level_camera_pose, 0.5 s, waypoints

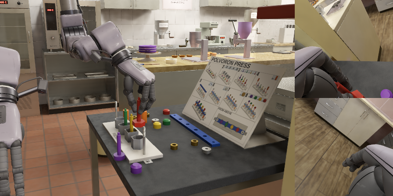R -245 273 466, 0 100 0, 36 0 -93, 96, tips 15 -12 123, 26 105 124, 5 106 125, -16 106 122, -40 102 103. L -23 229 755, 1 100 0, -91 1 41, 3, tips 15 -35 124, 21 -53 126, 5 -52 124, -12 -42 56, -28 -40 51. Base. Camera 397, 0 25 97, 100 0 0
R439568366500600500536500407096t500500500i500500500m500500500r500500500l500500500 L494557439501600500409501541003t500500500i500500500m500500500r500500500l500500500 B500500500

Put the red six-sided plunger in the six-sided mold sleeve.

L493567458500600500409500542000t502488496i499510496m500504497r500499500
